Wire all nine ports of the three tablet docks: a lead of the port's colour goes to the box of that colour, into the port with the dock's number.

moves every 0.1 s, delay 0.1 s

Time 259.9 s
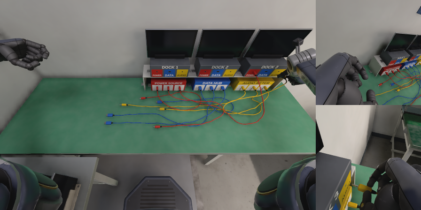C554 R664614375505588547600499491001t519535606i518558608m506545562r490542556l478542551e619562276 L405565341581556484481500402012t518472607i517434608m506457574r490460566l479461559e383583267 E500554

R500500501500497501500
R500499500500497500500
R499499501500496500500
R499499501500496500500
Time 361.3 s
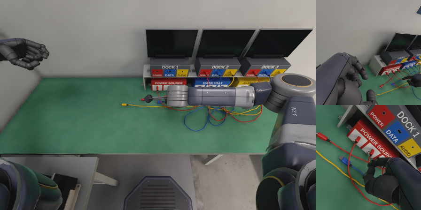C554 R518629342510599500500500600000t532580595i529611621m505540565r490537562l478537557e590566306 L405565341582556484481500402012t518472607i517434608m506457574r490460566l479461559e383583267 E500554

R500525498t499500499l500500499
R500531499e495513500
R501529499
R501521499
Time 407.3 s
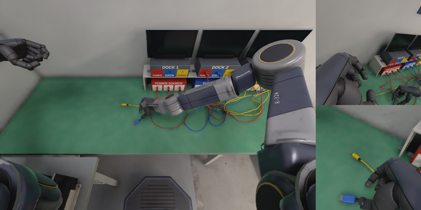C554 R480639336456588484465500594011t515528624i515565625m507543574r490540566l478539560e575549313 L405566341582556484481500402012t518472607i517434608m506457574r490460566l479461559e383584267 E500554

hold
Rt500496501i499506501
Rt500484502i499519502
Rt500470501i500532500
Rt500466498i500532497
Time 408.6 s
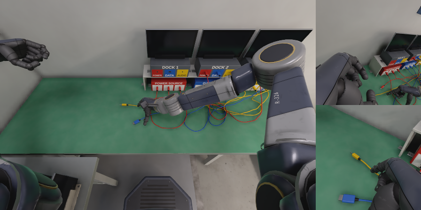C554 R480639336456588484465500594072t515488623i515606624m507543574r490540566l478539560e574549313 L405566341582556484481500402012t518472607i517434608m506457574r490460566l479461559e383584267 E500554

Rt501517500i500489502
Ri500488501
Rt500508493i500489494
Rt500510487i500490490
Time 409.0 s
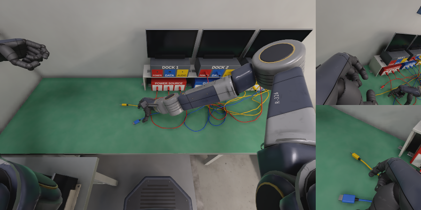C554 R480639336456588484465500594048t516505623i515592626m507543574r490540566l478539560e574549313 L405566341582556484481500402012t518472607i517434608m506457574r490460566l479461559e383584267 E500554

Rt501510485i501488483
Rt501511488i501490487
Rt501511494i501490492
Rt500508498i501490498
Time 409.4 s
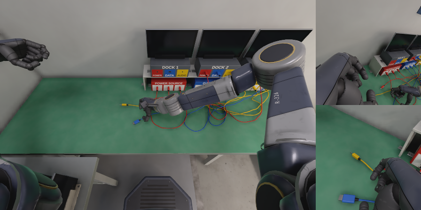C554 R480639336456588484465500594027t516518607i516576608m507543574r490540566l478539560e574549313 L405566341582556484481500402012t518472607i517434608m506457574r490460566l479461559e383584267 E500554

Ri500495500
Rt501505500i501495500
Rt500499500i500499500
Rt500498499i501496499m500500499r500500499l501501499
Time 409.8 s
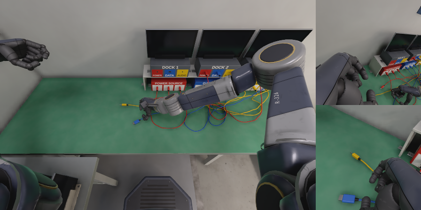C554 R480639336456588484465500594015t517526607i517568608m507543574r490540566l478539560e574549313 L405566341582556484481500402012t518472607i517434608m506457574r490460566l479461559e383584267 E500554

Rt500500499i500497500m500500501r500499500l501500500
Rt500503500r500499500
Rt501504501r500500501
Rt500501500i500498500m499500500r500501500
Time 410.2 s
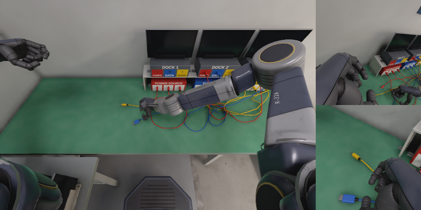C554 R480639336456588484465500594014t517526606i517566607m507543574r490540566l479539560e574549313 L405566341582556484481500402012t518472607i517434608m506457574r490460566l479461559e383584267 E500554

Rt501504498i501495498m500500497r500501498l500500498
Rt500500499i500499500m500501500r500500499l500501500
Rt500500501i500502501
Rt500499501r500500501l500500501
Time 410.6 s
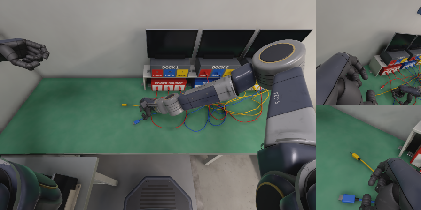C554 R480639336456588484465500594010t517529605i518563607m507543573r490540565l479539559e574549313 L405566341582556484481500402012t518472607i517434608m506457574r490460566l479461559e383584267 E500554

hold
hold
R500501498500498500500
R497505496500495500500
R494510494500492500500
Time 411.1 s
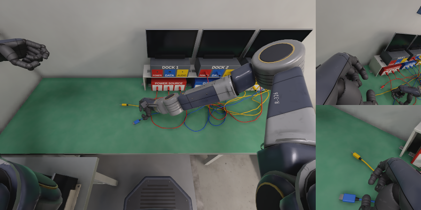C554 R480640335456588483463500593012t517528606i518565608m506544574r490540566l479539560e574549313 L405566341582556484481500402012t518472607i517434608m506457574r490460566l479461559e383584267 E500554

R491514492500488500500
R491516492500487500500
R491517491500489500500
R493515492500493500500
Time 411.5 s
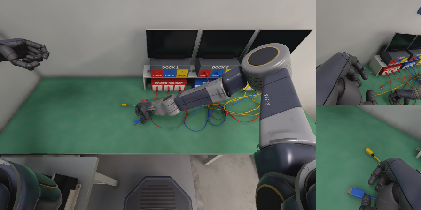C554 R476647332460588475448501585012t517528606i518565608m506544574r490540566l479539560e570551314 L405566341582556484481500402012t518472607i517434608m506457574r490460566l479461559e383584267 E500554

R496512495
R498508497
hold
hold
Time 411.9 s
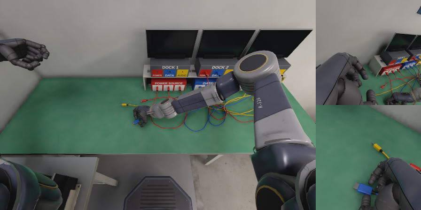C554 R473651330461588473444501583012t517528606i518565608m506544574r490540566l479539560e568557315 L405566341581556484481500402012t518472607i517434608m506457574r490460566l479461559e383584267 E500554

Rt500501500i500499500
R501500499t500505500i500495500
hold
Ri500495500
Rt500500501i500499500
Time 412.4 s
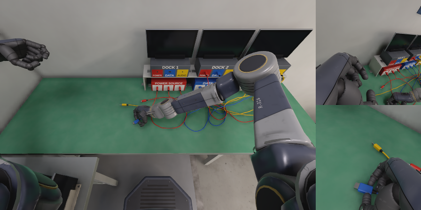C554 R473651330461588474444500583006t517532606i518562608m506544574r490540566l479539560e568557315 L405566341582556484481500402012t518472607i517434608m506457574r490460566l479461559e383584267 E500554

Rt500501499i501496498m500499499r500500499l500500499
Rt500504497i501493496m500500497r500500497l500500497
Rt501507495i502491495l501500497
Rt501504498i501495498m500500497r500500497
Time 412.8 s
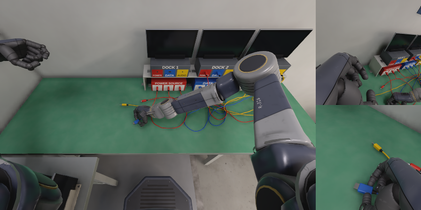C554 R474652330461588474444501583005t517532606i518560607m507544572r490540564l478539558e568557315 L405566341582556484481500402012t518472607i517434608m506457574r490460566l479461559e383584267 E500554

R501498499t500501499i500497499m500500497r500500497l501501497
R501488499m500500497
R502477500500502501500m500500497r500500497l500500498
R508469504501507501500m500500497r500500497l500500498e505472497
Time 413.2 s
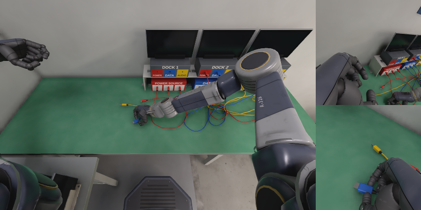C554 R474648330461588474445500583005t518532606i518560608m507544569r490540561l479540555e568555315 L405566341582556484481500402012t518472607i517434608m506457574r490460566l479461559e383584267 E500554

R514466507500513500500t500503499i501495498m500500497l500500498e508470495
R517467509500516500500e512474493
R519471510500518500500t500504499m500500497r500501499l500501499
R519475510500519500500t500505498i501494497m500501498r500501499l500501499
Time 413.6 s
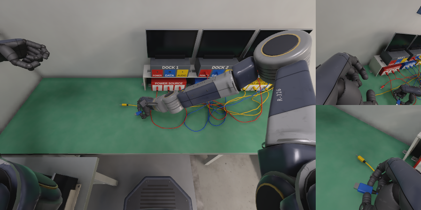C554 R479634334456588483463500593005t518532606i518560608m507544566r490540558l479540553e572543312 L405566341582556484481500402012t518472607i517434608m506457574r490460566l479461559e383583267 E500554

R518477510500519500500t500506498i501493497m500501498l500501499
R518480509500519500500t500505498i501494497r499501499l500501499e505485494
R518483509500519500500t500503498i501495498
R517487509500519500500t500504498r500501499
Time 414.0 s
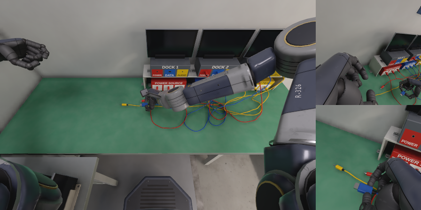C554 R487624339453588496491500600005t518532606i518560608m507545563r490541557l478541552e577536309 L405565341582556484481500402012t518472607i517434608m506457574r490460566l479461559e383583267 E500554

R516491508500519500500r500501499e503504500
R515493508501519499500t500503498e504510502
R515495508500519499500e500509503
R515496508500519500500e496504503
